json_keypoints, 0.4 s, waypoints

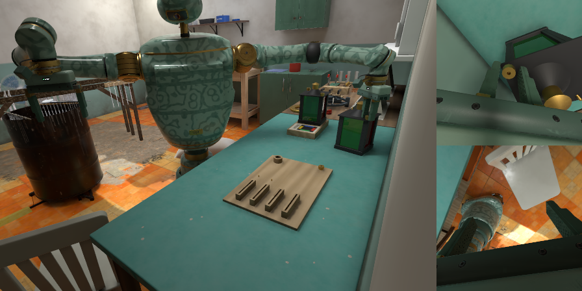R 403 -395 293, 0 0 -100, 0 -100 0, 110. L 373 647 166, 0 0 -100, -100 6 0, 29. Base. Camera 1161 -58 477, -90 14 -41, 17 98 -6
{"right": {"points": [403.5, -394.7, 413.2, 403.4, -329.7, 293.2, 403.3, -459.7, 293.2]}, "left": {"points": [373.2, 647.1, 286.2, 348.8, 648.0, 166.2, 397.3, 645.3, 166.1]}, "base": [0.0, 0.0, 0.000]}

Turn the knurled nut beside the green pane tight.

{"right": {"points": [403.5, -395.1, 413.1, 403.4, -330.0, 293.1, 403.4, -460.0, 293.1]}, "left": {"points": [372.8, 647.9, 286.2, 353.7, 632.6, 166.2, 392.4, 661.9, 166.1]}}
